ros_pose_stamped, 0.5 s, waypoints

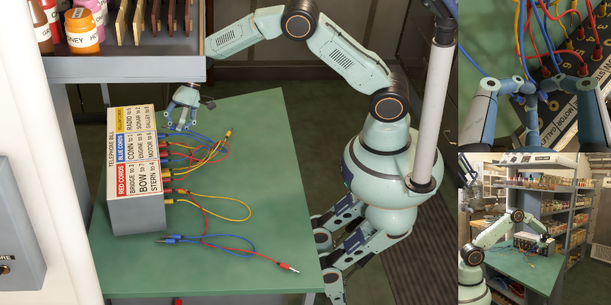R 631 -24 87, 30 49 -82, 74 41 53, 6, tips 0 -6 130, 13 11 131, -10 0 129. Base. Camera 521 1277 1112, -4 -76 -65, -100 3 2
pose: {position: {x: 0.6312, y: -0.0242, z: 0.0872}, orientation: {x: 0.449, y: 0.840, z: 0.303, w: 0.019}}
gripper: {position: 0.0059}
thumb: {thumb_x: 0.0000, thumb_y: -0.0063, thumb_z: 0.1299}
index: {index_x: 0.0126, index_y: 0.0108, index_z: 0.1314}
middle: {middle_x: -0.0099, middle_y: 0.0003, middle_z: 0.1286}
base: {forward: 0.0000, left: 0.0000, turn_left: 0.000}

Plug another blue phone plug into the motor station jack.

pose: {position: {x: 0.6400, y: -0.0227, z: 0.0828}, orientation: {x: 0.409, y: 0.859, z: 0.308, w: 0.012}}
gripper: {position: 0.0000}
thumb: {thumb_x: 0.0000, thumb_y: 0.0019, thumb_z: 0.1234}
index: {index_x: -0.0032, index_y: -0.0022, index_z: 0.1188}
middle: {middle_x: 0.0029, middle_y: -0.0016, middle_z: 0.1199}
